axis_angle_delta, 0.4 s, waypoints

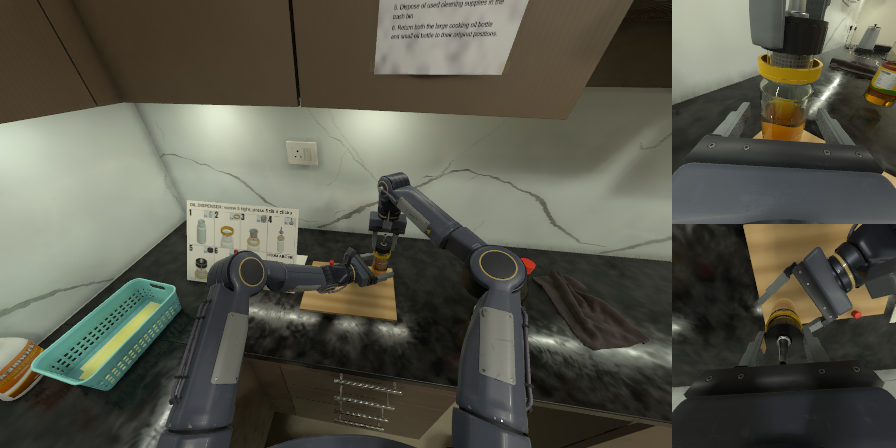R 624 -187 168, 0 0 -100, 21 98 0, 51. L 626 -192 71, 39 -91 -17, -92 -39 0, 95. Base. Camera 62 -4 679, 80 -3 -59, -4 -100 0

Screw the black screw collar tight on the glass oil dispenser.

right position: 0.0 0.0 0.0; rotation: -0.97 0.25 0.00 0.4; gripper: 4.5
left position: 0.0 0.0 0.0; rotation: 0.65 0.49 -0.58 0.8; gripper: 5.7
base: 0.0 0.0 0.1
